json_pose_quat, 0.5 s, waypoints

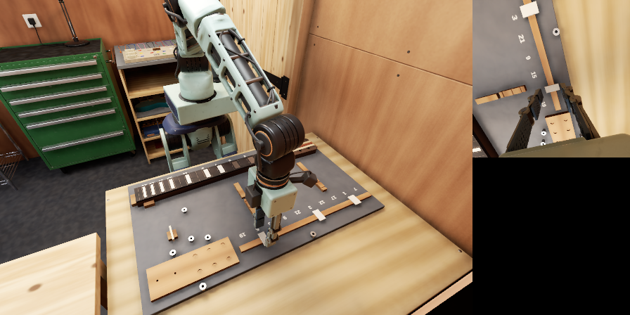R 620 -51 57, -1 0 -100, 100 -6 -1, 44. Base. Camera 879 -261 561, -69 35 -64, 46 89 -1
{"arm": {"position": [0.620, -0.051, 0.057], "rotation": [0.003, -0.726, -0.687, 0.004], "gripper": 0.044}, "base": [0.000, 0.000, 0.000]}

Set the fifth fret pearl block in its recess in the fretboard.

{"arm": {"position": [0.622, -0.051, 0.051], "rotation": [-0.001, -0.727, -0.687, 0.000]}}
